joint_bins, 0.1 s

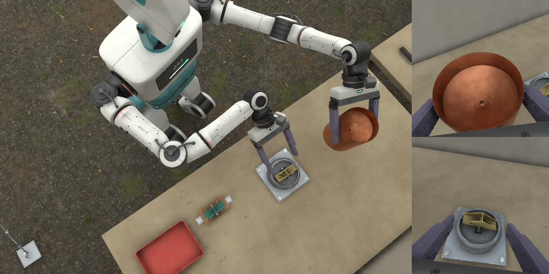R joints 97 4 -86 83 -135 97 88, 629 -7 956, 76 -20 -62, -26 -97 0, 96. L joints 85 24 -36 58 -114 78 -14, 742 183 1049, 64 -45 -62, -58 -82 0, 115. Torso joints 221. Base. Camera 522 -301 1927, -15 19 -97, 76 65 0

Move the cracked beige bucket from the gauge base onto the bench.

127 129 128 128 127 126 129 191 128 128 128 128 128 128 128 203 128 128 128 128
